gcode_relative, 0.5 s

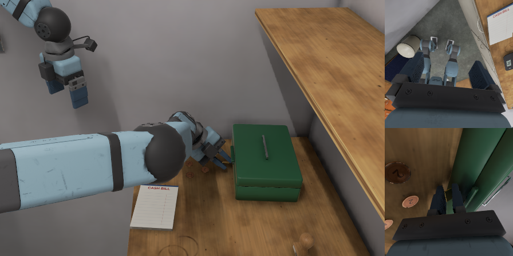R 800 -316 32, 45 -55 -70, 72 -25 65, 15. L 510 -38 271, 0 0 -100, 0 -100 0, 94. Camera 126 -787 719, 61 54 -57, 66 -75 1

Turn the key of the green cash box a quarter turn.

T1 G91 G1 X0.3 Y0.1 Z-1.1 A7.8 B-13.1 C-15.0 S11.6
